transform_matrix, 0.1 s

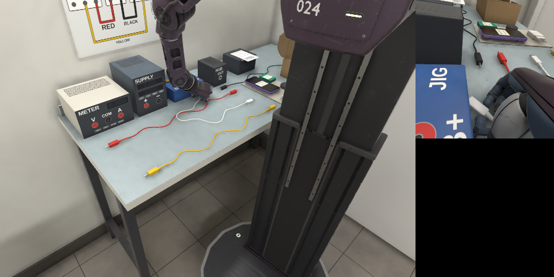R -189 -514 778, -31 -38 -87, -77 64 0, 6, tips 15 25 91, 15 52 92, 5 36 62, -8 34 55, -18 33 50. Base. Camera 528 128 1322, -60 -50 -62, -65 76 2
matrix: -0.552 -0.772 -0.315 -0.189 -0.673 0.635 -0.378 -0.514 0.492 0.004 -0.871 0.778; gripper: 0.006; thumb: 0.015 0.025 0.091; index: 0.015 0.052 0.092; middle: 0.005 0.036 0.062; ring: -0.008 0.034 0.055; little: -0.018 0.033 0.050
base: 0.000 0.000 0.000

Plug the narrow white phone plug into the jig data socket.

matrix: -0.550 -0.774 -0.314 -0.191 -0.677 0.633 -0.375 -0.513 0.489 0.006 -0.872 0.775; gripper: 0.002; thumb: 0.014 0.027 0.091; index: 0.016 0.048 0.092; middle: 0.005 0.037 0.062
